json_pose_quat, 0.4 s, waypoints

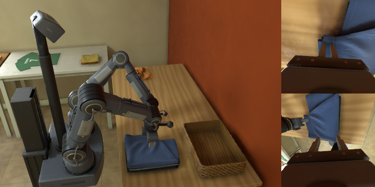R 418 -137 231, 1 37 -93, -3 -93 -37, 55. L 473 113 55, 0 0 -100, -3 -100 0, 13. Base. Camera 223 -1160 1111, 13 85 -50, 99 -16 -3
{"right": {"position": [0.418, -0.137, 0.231], "rotation": [0.190, -0.982, 0.017, -0.004], "gripper": 0.055}, "left": {"position": [0.473, 0.113, 0.055], "rotation": [0.001, 1.000, -0.016, 0.000], "gripper": 0.013}, "base": [0.000, 0.000, 0.000]}

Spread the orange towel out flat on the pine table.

{"right": {"position": [0.417, -0.138, 0.231]}, "left": {"position": [0.478, 0.113, 0.044], "rotation": [0.000, 1.000, -0.016, 0.001]}}
